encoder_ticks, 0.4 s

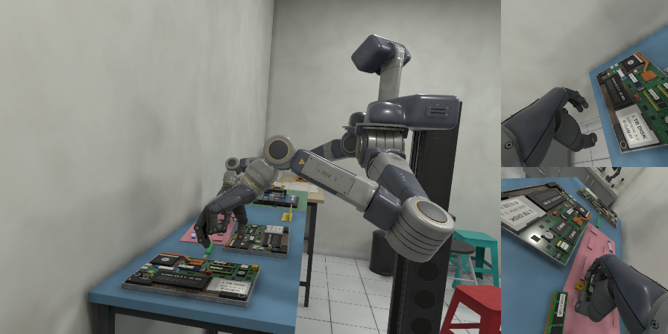R joints 36 71 -82 41 109 -79 -92, 579 -239 22, 0 -1 -100, 1 100 -1, 11, tips 17 29 106, 18 65 108, 6 43 74, -10 40 66, -22 39 59. L joints 93 65 -74 109 57 -77 19, 434 427 152, 0 0 -100, -98 -20 0, 52, tips 15 -13 124, 24 -80 125, 7 -80 125, -10 -40 66, -22 -39 60. Torso joints 604. Base. Camera 259 1136 404, 17 -98 -11, -98 -18 7
2462,2857,1110,2511,3291,1145,1002,11,17,29,106,18,65,108,6,43,74,-10,40,66,-22,39,59,3104,2786,1206,3288,2701,1172,2266,52,15,-13,124,24,-80,125,7,-80,125,-10,-40,66,-22,-39,60,604,0,0,2048

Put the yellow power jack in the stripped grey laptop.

2455,2849,1089,2493,3307,1162,976,10,17,28,105,18,65,107,6,43,74,-10,40,66,-21,39,59,3103,2787,1208,3289,2703,1171,2266,52,15,-13,124,24,-80,125,7,-80,125,-10,-40,66,-21,-39,60,603,0,0,2048
